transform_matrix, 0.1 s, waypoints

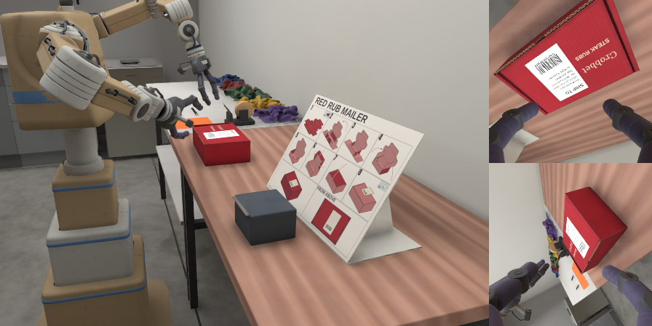R 346 -182 181, 59 70 -40, -50 -7 -86, 70, tips 0 -43 146, 0 43 146. L 446 39 196, 30 -17 -94, 50 87 0, 70, tips 0 44 146, 0 -43 147. Base. Camera 199 -1402 502, 23 91 -35, 97 -24 0
right matrix: 0.633 -0.504 0.587 0.346 -0.707 -0.069 0.703 -0.182 -0.314 -0.861 -0.400 0.181; gripper: 0.070; thumb: 0.000 -0.043 0.146; index: 0.000 0.043 0.146
left matrix: -0.813 0.501 0.296 0.446 0.471 0.865 -0.171 0.039 -0.342 0.000 -0.940 0.196; gripper: 0.070; thumb: 0.000 0.044 0.146; index: 0.000 -0.043 0.147
base: 0.000 0.000 0.000

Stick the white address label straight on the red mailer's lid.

done
